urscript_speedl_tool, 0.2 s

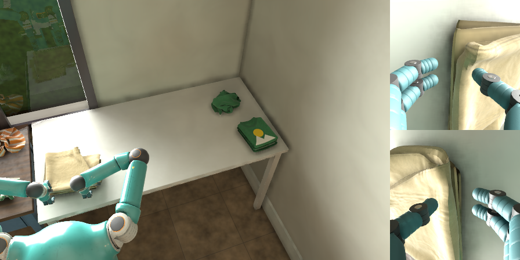R -508 1532 904, -9 89 45, 18 46 -87, 42, tips 0 -30 146, 12 29 146, -12 29 147. L -692 1532 863, -9 89 45, -19 -46 87, 42, tips 0 30 146, 12 -29 147, -12 -29 147. Base. Camera 1608, 3 76 65, 100 -4 0

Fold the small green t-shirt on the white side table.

speedl(in_tool([-0.002, -0.003, -0.030, -0.18, -0.01, 0.00]), a=5) # right
rq_move(169) # right
set_thumb([0.000, 0.000, 0.000]) # right
set_index([0.000, 0.000, 0.000]) # right
set_middle([0.000, 0.000, 0.000]) # right
speedl(in_tool([0.002, 0.000, -0.025, 0.18, 0.00, 0.00]), a=5) # left
rq_move(171) # left
set_thumb([0.000, 0.000, 0.000]) # left
set_index([0.000, 0.000, 0.000]) # left
set_middle([0.000, 0.000, 0.000]) # left
set_base([0.000, 0.000, 0.00])
